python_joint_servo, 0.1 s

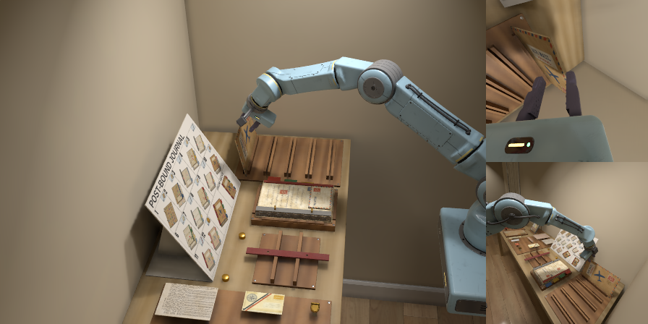R joints 28 57 11 56 -17 38 64, 787 -297 191, 56 -16 -81, 82 -1 57, 35. Torso joints 584. Base. Camera 455 1249 1240, 17 -78 -61, -98 -17 -5
arm.servo_j([0.483, 0.986, 0.186, 0.970, -0.303, 0.670, 1.122])
arm.gripper.move(0.035)
torso.move(0.584)
base.move(0.000, 0.000, 0.000)

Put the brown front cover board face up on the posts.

arm.servo_j([0.482, 0.995, 0.186, 0.960, -0.306, 0.672, 1.123])
